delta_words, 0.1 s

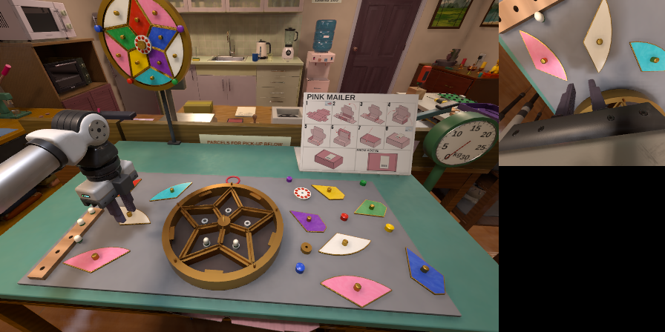R -306 382 348, 1 100 0, 21 0 98, 26. Base. Head 4 35. Camera 1341, 0 57 82, 100 0 0

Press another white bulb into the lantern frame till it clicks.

R left 59 down 1 away 11 tipaway 0
